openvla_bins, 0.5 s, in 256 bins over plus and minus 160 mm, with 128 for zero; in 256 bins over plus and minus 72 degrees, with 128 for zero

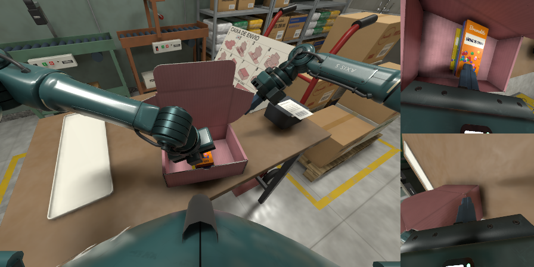R 156 -80 524, -63 62 46, 75 34 57, 0. L -1 65 462, 23 36 90, 93 -35 -10, 0. Base. Head 0 46. Camera 449, 0 -70 -72

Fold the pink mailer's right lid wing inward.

118 154 97 140 133 137 1 128 128 128 128 128 128 0 128 128 128 128 128
